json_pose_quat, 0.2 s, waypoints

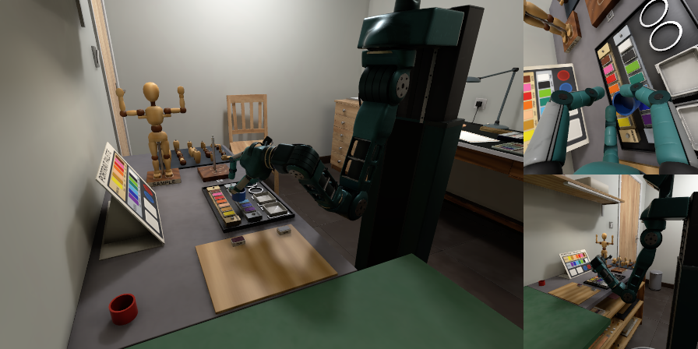R 452 -179 891, 24 -69 -68, -23 64 -73, 30, tips 0 -19 150, 21 12 152, -22 13 152. Base. Camera 795 501 1215, -50 -78 -37, -84 54 -1
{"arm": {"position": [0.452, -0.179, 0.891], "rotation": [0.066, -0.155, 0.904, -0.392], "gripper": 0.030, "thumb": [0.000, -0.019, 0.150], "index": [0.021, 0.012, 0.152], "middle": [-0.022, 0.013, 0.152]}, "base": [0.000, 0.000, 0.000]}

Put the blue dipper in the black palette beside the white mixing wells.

{"arm": {"position": [0.403, -0.208, 0.889], "rotation": [0.040, -0.095, 0.913, -0.396], "gripper": 0.014, "thumb": [0.000, -0.020, 0.150], "index": [0.015, 0.008, 0.149], "middle": [-0.016, 0.009, 0.149]}}
